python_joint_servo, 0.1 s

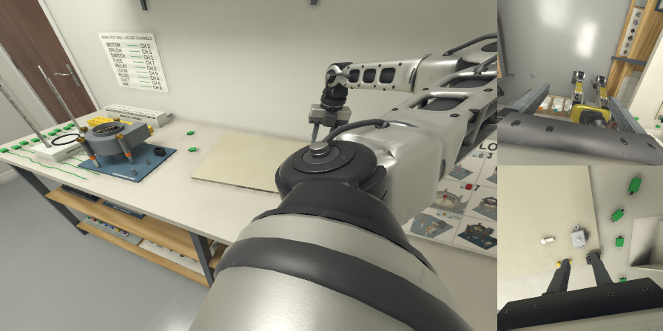R joints 67 134 -84 90 -74 79 35, 63 -663 182, 0 0 -100, -98 -18 0, 38. L joints 155 41 -110 105 -38 102 -119, 300 164 442, 0 0 -100, 0 -100 0, 110. Torso joints 407. Base. Head -66 38. Camera 75 -79 493, 32 -72 -61, -91 -41 0
right.servo_j([1.162, 2.341, -1.463, 1.574, -1.285, 1.380, 0.610])
right.gripper.move(0.038)
left.servo_j([2.713, 0.712, -1.928, 1.837, -0.658, 1.786, -2.071])
left.gripper.move(0.110)
torso.move(0.407)
base.move(0.000, 0.000, 0.000)
head.move(-1.153, 0.662)

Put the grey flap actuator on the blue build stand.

right.servo_j([1.171, 2.330, -1.498, 1.571, -1.293, 1.353, 0.613])
left.servo_j([2.713, 0.710, -1.928, 1.836, -0.657, 1.787, -2.071])
head.move(-1.152, 0.662)
